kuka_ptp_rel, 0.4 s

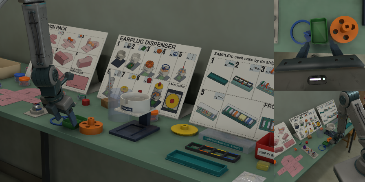R joints -15 36 -8 139 139 30 21, 471 110 38, 41 32 -86, 52 -85 -7, 63. Torso joints 519. Camera -6 -1369 623, 44 85 -29, 89 -45 3

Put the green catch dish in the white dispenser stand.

PTP_REL {A1 -0.23, A2 2.16, A3 0.39, A4 -2.09, A5 0.31, A6 0.30, A7 0.44}
